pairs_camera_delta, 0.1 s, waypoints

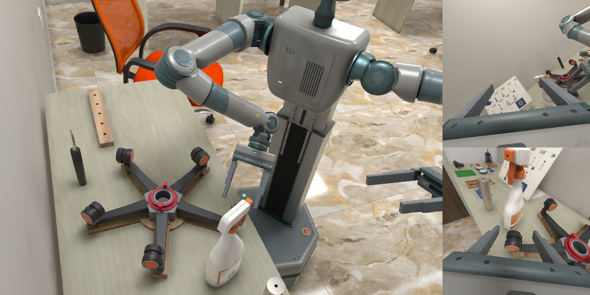R 59 163 1196, -33 93 -15, -94 -30 19, 92. L 373 101 859, -99 9 -12, -15 -33 93, 128. Base. Camera 1092, 9 -72 -68

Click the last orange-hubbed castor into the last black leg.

R: position x=+20 y=-61 z=+5 rotation rx=+0.2 ry=-0.3 rz=+0.1 | L: position x=+0 y=+1 z=+0 rotation rx=-0.1 ry=+0.0 rz=+0.0 | base forward=+0 left=+0 turn_left=-0.1
